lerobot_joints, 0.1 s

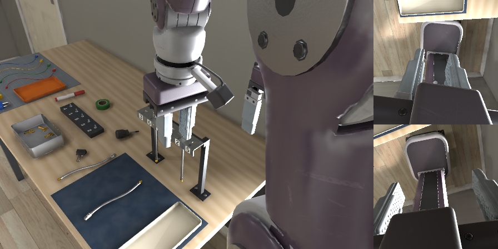R joints -14 8 21 126 0 25 14, 328 -121 384, 0 0 -100, 0 -100 0, 94. L joints -19 14 11 123 -1 30 14, 366 89 412, 5 -1 -100, -10 -100 1, 31. Torso joints 936. Camera 50 316 738, 62 -49 -61, -60 -80 4
{"right_j1.pos": -14.2, "right_j2.pos": 8.2, "right_j3.pos": 20.8, "right_j4.pos": 125.9, "right_j5.pos": -0.1, "right_j6.pos": 25.0, "right_j7.pos": 14.3, "right_grip.pos": 100, "left_j1.pos": -18.5, "left_j2.pos": 13.5, "left_j3.pos": 10.6, "left_j4.pos": 123.1, "left_j5.pos": -0.8, "left_j6.pos": 29.7, "left_j7.pos": 13.6, "left_grip.pos": 33, "t1.pos": 936.3}

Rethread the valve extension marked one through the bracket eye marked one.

{"right_j1.pos": -14.2, "right_j2.pos": 8.2, "right_j3.pos": 20.8, "right_j4.pos": 125.9, "right_j5.pos": 0.0, "right_j6.pos": 25.1, "right_j7.pos": 14.2, "right_grip.pos": 100, "left_j1.pos": -22.3, "left_j2.pos": 20.2, "left_j3.pos": 10.9, "left_j4.pos": 116.1, "left_j5.pos": -0.8, "left_j6.pos": 26.1, "left_j7.pos": 11.8, "left_grip.pos": 33, "t1.pos": 936.3}
